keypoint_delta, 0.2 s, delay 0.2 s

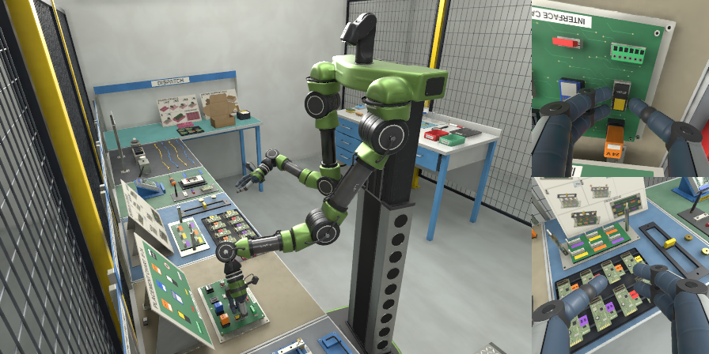R -173 793 1535, -82 57 -5, -5 0 100, 30, tips 0 -24 145, 12 23 146, -12 23 146. L -140 953 874, -2 100 0, 48 1 -88, 19, tips 0 19 146, 12 -18 147, -12 -18 146. Base. Camera 1866, -2 43 90, 100 5 0

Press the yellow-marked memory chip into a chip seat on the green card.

R500500500500500495500500504t500500500i500500501m500500501 L505499486503500498503500508t500501500i500500500m500500500 B500500500
